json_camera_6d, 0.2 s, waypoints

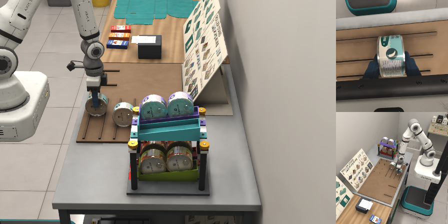R -274 -43 1879, -1 84 54, 0 -54 84, 43. Base. Camera 1044, 1 -84 -54
{"arm": {"position": [-0.274, -0.043, 1.879], "rotation": [-1.000, -0.013, -0.002, 0.005, -0.540, 0.841], "gripper": 0.043}, "base": [0.000, 0.000, 0.000]}

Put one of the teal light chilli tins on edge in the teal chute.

{"arm": {"position": [-0.274, -0.048, 1.875], "rotation": [-1.000, -0.013, -0.002, 0.005, -0.541, 0.841], "gripper": 0.036}, "base": [0.000, 0.000, 0.000]}
